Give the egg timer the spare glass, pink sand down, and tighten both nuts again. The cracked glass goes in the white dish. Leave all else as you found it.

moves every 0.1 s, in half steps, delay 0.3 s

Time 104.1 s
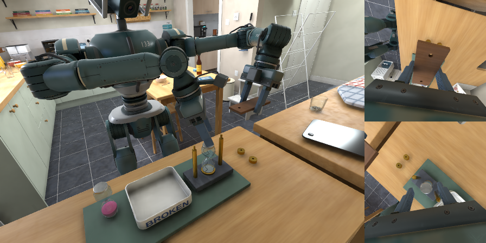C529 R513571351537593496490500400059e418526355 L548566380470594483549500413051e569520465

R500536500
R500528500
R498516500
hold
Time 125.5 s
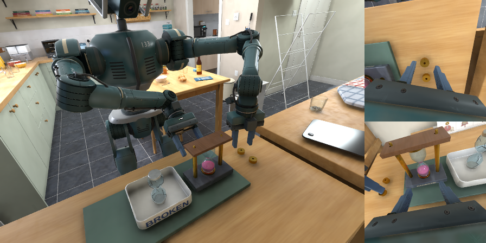C529 R504593366541556428413500450069e428536360 L545600378500600500599500517046e565524447

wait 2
R508502485500500500497 L498518500
R517506468500500500492 L496534500500500500492
R523510454 L498540500
R525514454500502498500 L500532500
R517516466 L500520500
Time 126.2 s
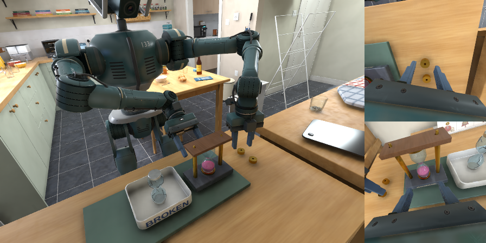C529 R505594363541556428413500451061e427536359 L545604378500600500599500517042e565525446

R510518483500500500500
R503518494
R502518500
R500514500
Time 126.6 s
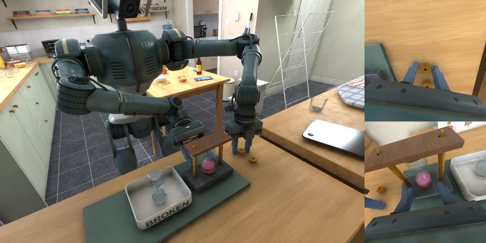C529 R509596356541556428413501451061e427537360 L545608378500600500599500517038e565527446

L500500500500500500484
hold
hold
hold
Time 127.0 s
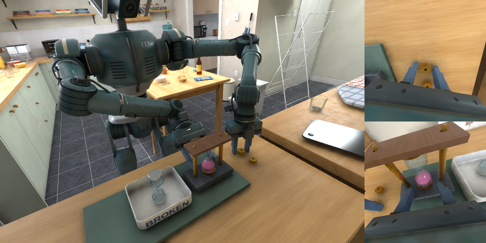C529 R510598355541554427413501451061e428539360 L545608378500600500599500517034e565527446

hold
L500500498500500500496
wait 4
L502502498
hold
hold
L500486496498498500500
L500468496494492499500
L497442492486478499500
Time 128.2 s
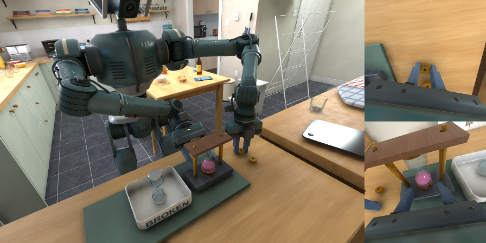C529 R510598355541554427413501451061e428539360 L545608378500600500599500517026e565527446

L495422487476460498500
L492402483472446499500
L488390481472438503500e507460535
L482386478475434510500e500458520
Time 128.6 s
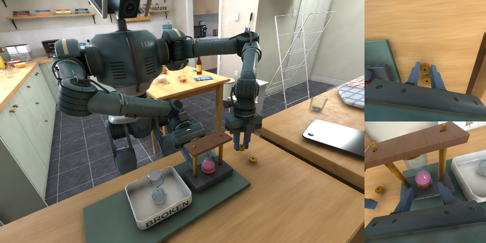C529 R510598355541554427413501451061e428539360 L544599377502600492596500528026e566523451

L476390476479436512500e495458508
L459400466484434515500e484458476
L440414454490436517500e475458451
L423440442496436520500e461462424
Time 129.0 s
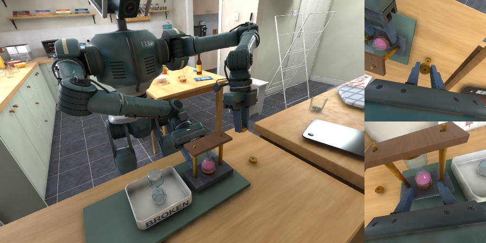C529 R510598355541554427413501451061e428539360 L541576373506596474573513567026e566514456

L412464437500434520500e451466411
L406490436506436521500e439476404
L404504436510436521500
L406518438516436520500
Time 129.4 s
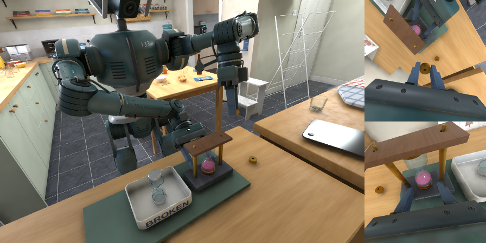C529 R510598355541554427413501451061e428539360 L528559363507596472532525591026e559506441

L409526441522438518500
L426536454525444515500
L447542471523454510500
L473538485516472506500
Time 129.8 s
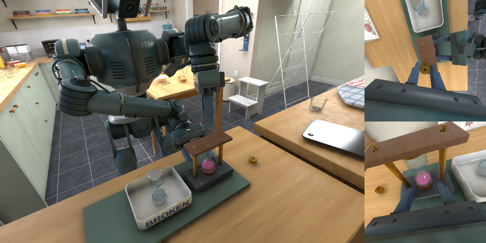C529 R510598355541554427413501451061e428539360 L507560349504599484483516597026e542506419

L493530493508488503500
L502516498
hold
L502502500500500500500
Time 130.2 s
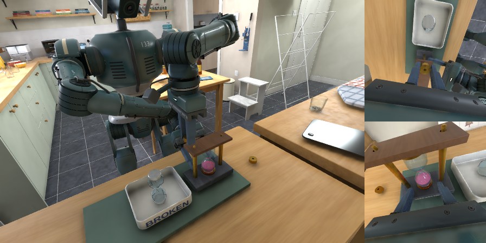C529 R510598355541554427413501451061e428539360 L498568343500600499456501590026e532510410

hold
hold
hold
hold
L510500501
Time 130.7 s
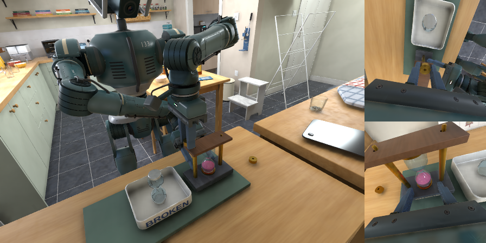C529 R510598355541554427413501451061e428539360 L498570344500600500455500589026e533511410

L518502502
L520504502
L514506501
L508506501
hold
L500506498
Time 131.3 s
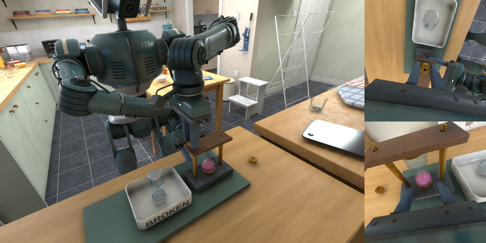C529 R510598355541554427413501451061e428539360 L500570344500600500455500589026e534511411

L500508498
L500508498
L500506500
L500504498
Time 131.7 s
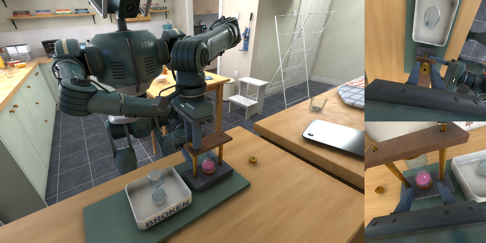C529 R510598355541554427413501451061e428539360 L501571345500600500455500590026e535511412

hold
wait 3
L502504500500546500500
L502502500500592500500
L502502500500610500500
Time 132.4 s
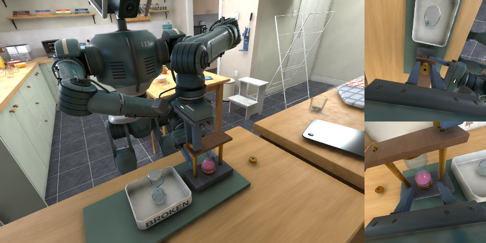C529 R510598355541554427413501451061e428539360 L501572345500600500455500590026e535512412

L502502500500614500500
L502502500500614500500
L502502500500614500500
L502500498500612500500
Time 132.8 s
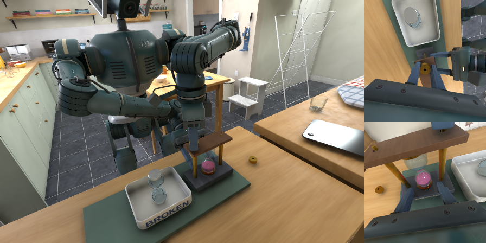C529 R510598355541554427413501451061e428539360 L501572345500600500507500600026e536513412

L502500498500612502500
L502500498500612502500
L502500498500614500500
L502500498500614500500
